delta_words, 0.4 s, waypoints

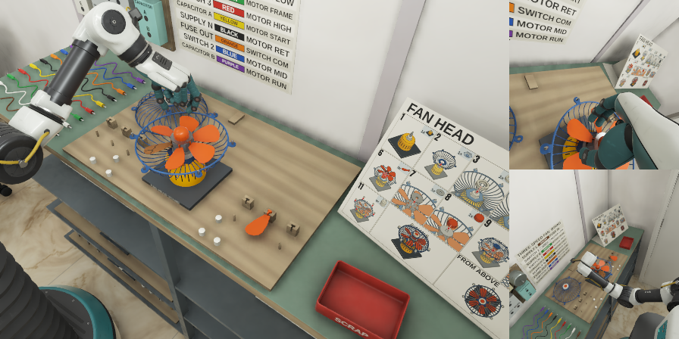R -170 542 717, -1 100 0, 100 1 -6, 41, tips 15 19 125, 23 75 125, 6 75 125, -10 40 66, -21 39 59. Base. Camera 731, 1 72 69, 100 -1 0

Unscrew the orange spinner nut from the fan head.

R right 11 up 6 near 49 cw 20 open 1t500500500i500500500m500500500r500500500l500500500 B500500500
